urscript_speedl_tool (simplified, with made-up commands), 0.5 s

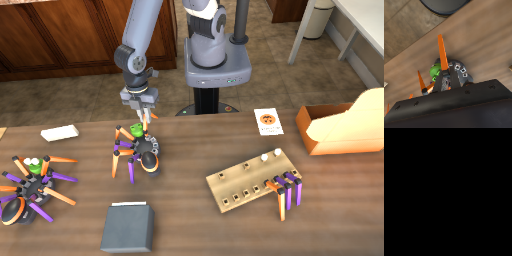R -203 581 477, -3 99 -16, 98 0 -22, 12. Base. Camera 687, -6 80 59, 100 7 0

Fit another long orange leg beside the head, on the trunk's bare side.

speedl(in_tool([0.000, 0.002, 0.002, 0.00, 0.00, 0.00]), a=5)
rq_move(255)
set_base([0.000, 0.000, 0.000])
